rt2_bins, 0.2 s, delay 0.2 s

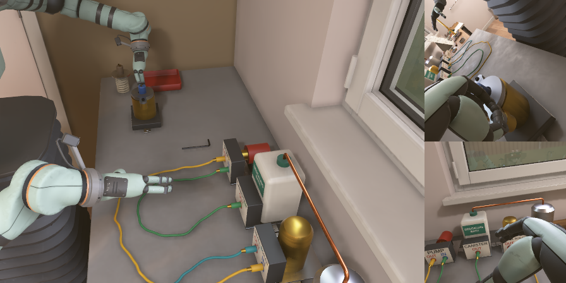R 381 -240 246, 36 70 -61, 89 -45 2, 81, tips 13 -10 103, 18 89 104, 3 90 105. L 387 374 110, 0 0 -100, 4 100 0, 0, tips 17 -35 89, 16 -46 91, 6 -37 58. Base. Camera 404 -759 751, 16 76 -63, 98 -21 1

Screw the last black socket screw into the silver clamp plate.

0 128 128 128 128 128 128 0 128 128 128 128 128 128 128 128 128 127 127 128 129 128 36 255 128 128 128 128 128 128 128 128 128 128 128 128
